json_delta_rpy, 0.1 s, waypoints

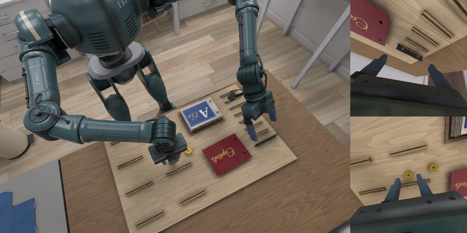R 547 -77 55, 0 -1 -100, 18 98 -1, 42. L 662 250 79, 61 -1 -79, -12 99 -10, 110. Base. Camera 750 -141 700, -45 23 -86, 58 81 -8

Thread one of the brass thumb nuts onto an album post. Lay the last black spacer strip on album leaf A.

{"right": {"rotation": {"roll": 0.1, "pitch": 0.0, "yaw": 0.1}}, "left": {"position": {"x": 13.0, "y": 7.9, "z": -18.0}, "rotation": {"roll": 6.0, "pitch": -6.8, "yaw": -16.2}}, "base": {"forward": -0.4, "left": 0.3, "turn_left": 0.0}}
